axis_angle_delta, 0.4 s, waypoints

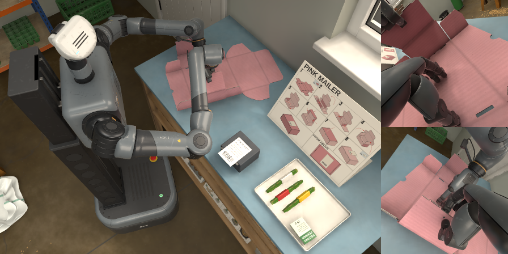R 489 112 138, 2 -21 -98, -3 98 -21, 0, tips 17 35 106, 24 52 110, 6 45 64, -13 42 57. L 493 256 19, 1 0 -100, -3 100 0, 80, tips 16 2 123, 28 -95 124, 6 -95 125, -17 -95 121. Base. Camera 279 -788 1288, 6 51 -86, 97 -24 -7

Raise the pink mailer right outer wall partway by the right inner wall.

right position: 0.1 -2.2 -0.2; rotation: 0.92 0.33 0.19 2.7; gripper: 0.0; thumb: 0.0 0.2 0.0; index: 0.0 -0.3 -0.1; middle: 0.0 0.0 0.0; ring: 0.0 -0.1 0.0
left position: 0.0 0.0 -1.0; rotation: 0.87 0.47 0.14 1.9; gripper: 8.4; thumb: 0.0 0.0 0.0; index: 0.0 0.0 0.0; middle: 0.0 -0.7 0.2; ring: 0.0 0.0 0.0
base: 0.0 0.0 0.0
